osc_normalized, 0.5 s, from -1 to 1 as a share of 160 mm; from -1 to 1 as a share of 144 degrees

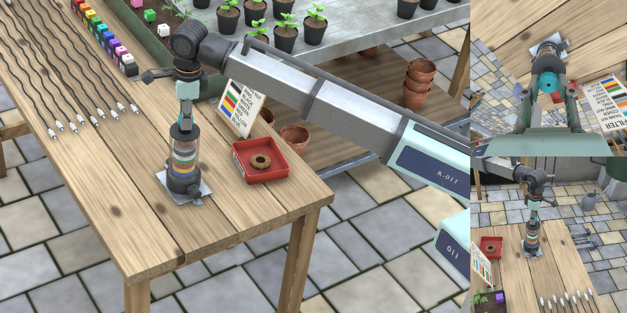R 519 -649 224, 0 0 -100, -43 -90 0, 34. Base. Camera 1253 625 1421, -43 -61 -67, -85 52 7

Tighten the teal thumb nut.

[0.000, -0.003, -0.001, 0.000, 0.000, -0.055, 0.49, 0.000, 0.000, 0.000]
